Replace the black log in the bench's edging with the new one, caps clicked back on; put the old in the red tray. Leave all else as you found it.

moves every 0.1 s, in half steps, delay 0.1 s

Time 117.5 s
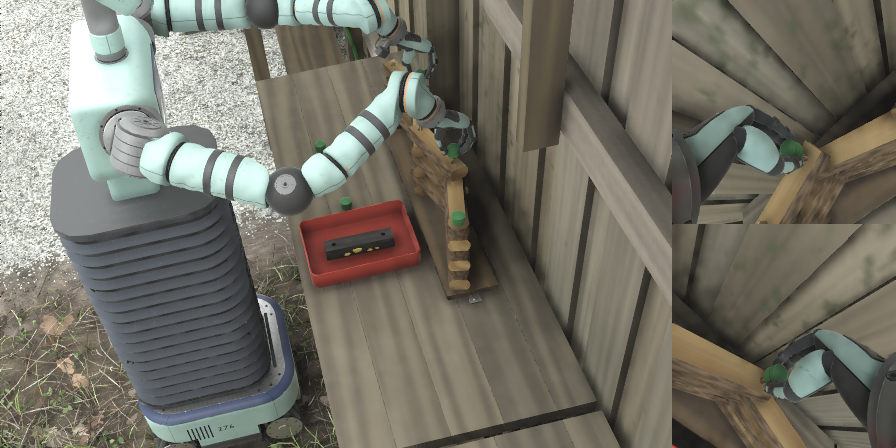C546 R525783574500600500598500520020t513519604i520551605m506551606e444760529 L513783640500600500402500480019t513480605i520448606m506447606e426751674

L492498502
R494496501
hold
hold
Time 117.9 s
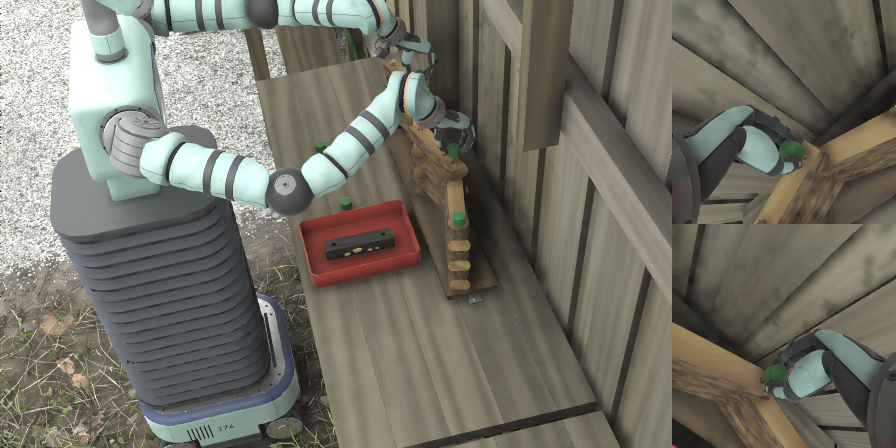C546 R525783574500600500598500520020t513519604i520551605m506551606e444761529 L512784640500600500402500481019t512480605i521449605m506447606e426752674

hold
R498508500 L494506501t501494499
R498518500 L494516501
R496522501 L494520501
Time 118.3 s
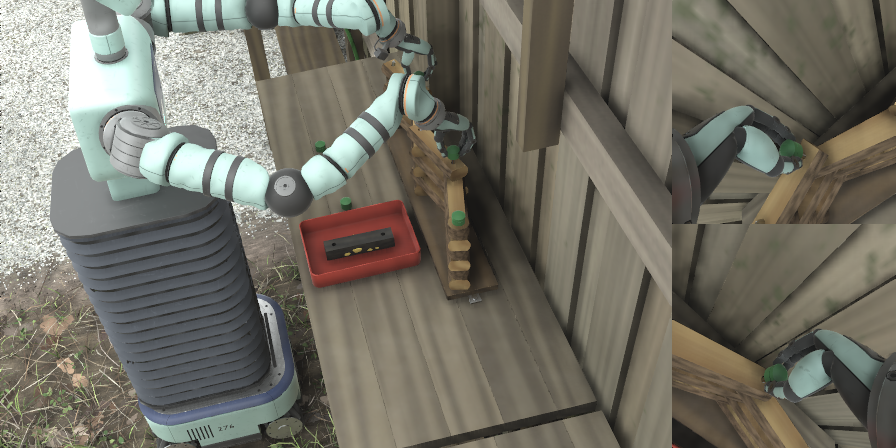C546 R525786574500600500598500520020t513519604i520551605m506551606e443762529 L512786640500600500402500480019t512480605i521448605m506447606e425753674

R497520503 L497518503
R497510503 L497510503
hold
hold
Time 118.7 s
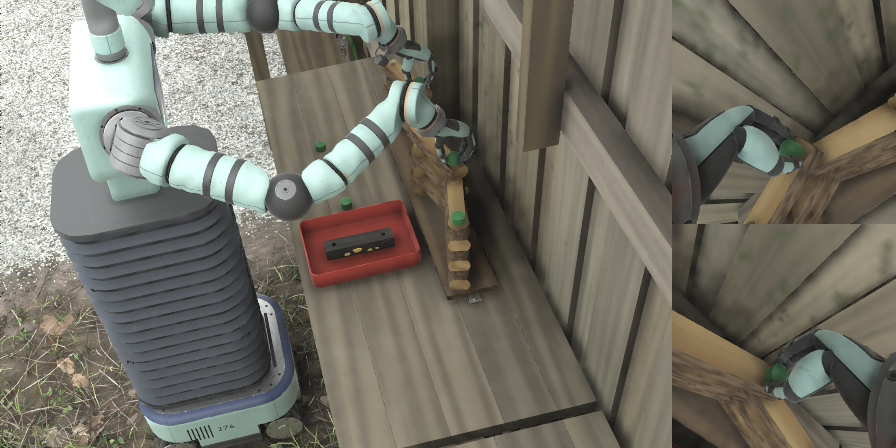C546 R525789574500600500598500520020t513519604i520551605m506551606e443763529 L512789640500600500402500480019t512480605i521448605m506447606e425755675

R496498501
Rt500505500i500499500m499497499 Lt501496499i499502500
Rt500502500m500499500 Lt500498500i500501500m500501500
R496496501t500499500i500501500m500501500 Lt500501500i500499500m500499500
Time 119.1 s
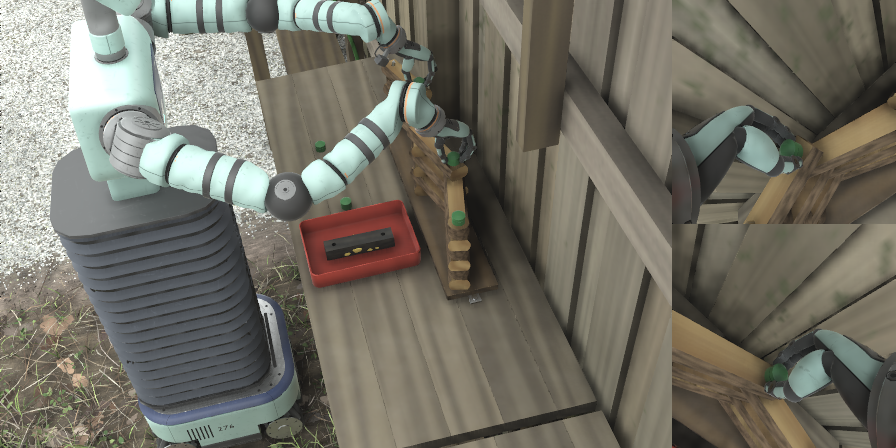C546 R525789574500600500598500520020t513519605i520552606m505551606e443763529 L512789640500600500402500480020t513480605i520448606m506447606e425755675

Rt500498500i500501500 Lt500501500m500498500
Rt500498500i500502500m500502500 Lt500502500i500498500m500498500
Rt500497500i500503500m500502500 Lt500503500i500497500m500497500
Rt500496500i500506500m500506500 Lt500505500i500493500m500493500
Rt500499500i500507500m500508500 Lt500502500i500493500
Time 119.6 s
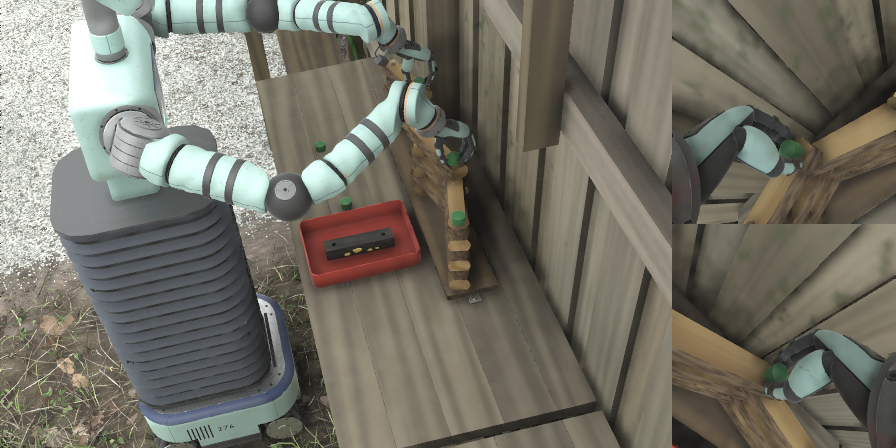C546 R525789574500600500598500520026t513516605i520555606m506554606e443763529 L512789640500600500402500481026t512483605i521445606m506444606e425755675

Rt500502500m500506500 Lt500499500m500497500
Rt500503500
Lm500500499
hold
